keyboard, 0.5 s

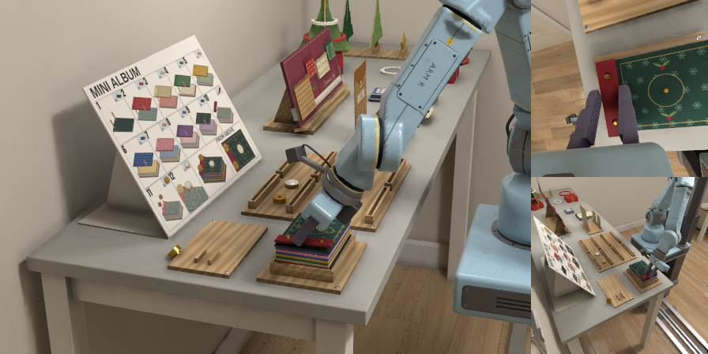R 52 614 1278, -56 82 15, 34 6 94, 23. Camera 683, -1 38 93, 100 2 0

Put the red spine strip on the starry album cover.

> f2 x23
